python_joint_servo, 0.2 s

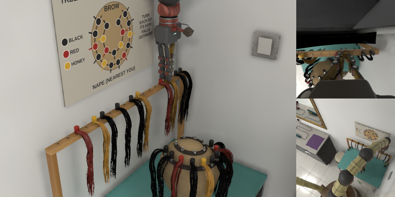R joints 6 47 24 59 0 50 -15, 765 -79 1081, 0 0 -100, 16 -99 0, 12. Torso joints 477. Base. Camera 15 746 1543, 64 -62 -45, -70 -72 0
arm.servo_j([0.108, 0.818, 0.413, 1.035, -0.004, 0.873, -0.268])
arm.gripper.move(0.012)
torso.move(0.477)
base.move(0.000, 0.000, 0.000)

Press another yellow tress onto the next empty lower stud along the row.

arm.gripper.move(0.000)
